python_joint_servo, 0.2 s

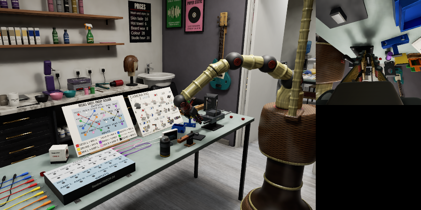R joints -49 60 14 57 -26 92 -26, 514 367 79, -8 -76 -65, 99 -11 0, 13. Torso joints 238. Base. Camera -265 1743 629, 62 -74 -27, -77 -64 -1
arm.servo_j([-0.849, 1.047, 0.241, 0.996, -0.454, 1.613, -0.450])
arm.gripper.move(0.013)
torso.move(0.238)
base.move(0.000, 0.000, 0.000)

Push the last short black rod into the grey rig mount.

arm.servo_j([-0.849, 1.054, 0.240, 0.991, -0.458, 1.619, -0.448])
arm.gripper.move(0.031)
